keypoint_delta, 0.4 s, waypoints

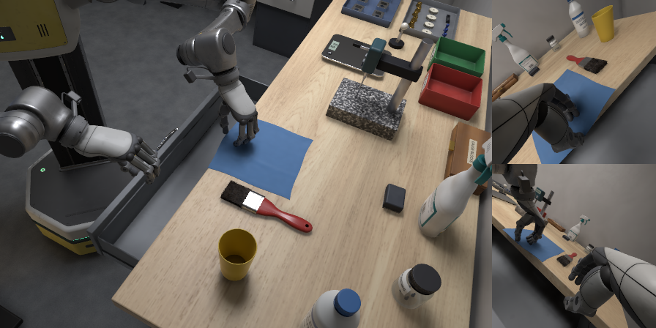R -171 640 484, 35 94 -1, 92 -34 -17, 32, tips 15 27 134, 25 74 135, 6 75 135, -11 75 131. L 25 700 663, -9 100 1, -75 -7 66, 31, tips 15 -27 134, 25 -74 135, 7 -74 135, -11 -75 131. Camera 1618, 7 78 63, 100 -9 0

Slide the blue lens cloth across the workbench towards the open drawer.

R518506516500501499508496498t500500501i500500499m500501500 L504499513500501505502501494t500500500i500500500m500498501r500500500
